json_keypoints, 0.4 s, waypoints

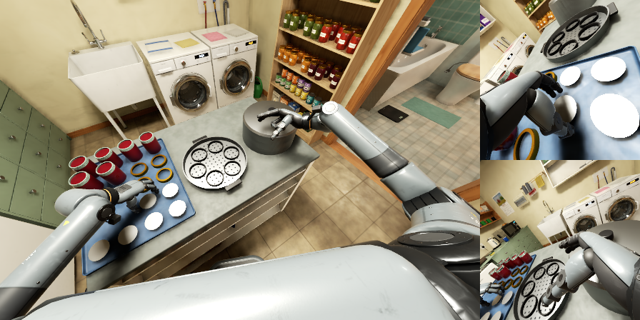R 586 -189 205, -16 89 -42, 98 18 0, 96, tips 17 -13 122, 29 106 123, 6 107 125, -13 40 67. L 424 320 35, 0 -1 -100, -85 52 0, 74, tips 17 -1 123, 28 -92 125, 6 -92 125, -13 -41 67. Camera 123 -11 643, 58 -9 -81, -15 -99 0
{"right": {"points": [605.0, -295.8, 255.8, 528.8, -198.8, 205.3, 643.0, -178.4, 205.6], "thumb": [16.9, -12.9, 121.9], "index": [29.1, 106.0, 123.5], "middle": [5.6, 107.1, 124.6], "ring": [-13.1, 40.3, 66.9]}, "left": {"points": [424.4, 321.2, 154.6, 384.2, 344.9, 34.4, 464.3, 295.7, 34.8], "thumb": [16.9, -1.3, 123.3], "index": [27.7, -91.5, 124.9], "middle": [5.6, -91.9, 124.6], "ring": [-13.1, -40.5, 66.7]}}

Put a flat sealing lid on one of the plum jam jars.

{"right": {"points": [604.9, -295.6, 256.0, 528.7, -198.7, 205.4, 642.9, -178.2, 205.7], "thumb": [16.8, -12.7, 121.9], "index": [29.1, 105.9, 123.5], "middle": [5.6, 107.0, 124.6], "ring": [-12.9, 40.5, 66.3]}, "left": {"points": [424.5, 321.6, 138.3, 384.7, 345.1, 18.0, 464.7, 296.0, 18.6], "thumb": [17.0, -1.2, 123.3], "index": [27.5, -92.0, 124.8], "middle": [5.6, -92.1, 124.6], "ring": [-13.0, -39.8, 66.8]}}
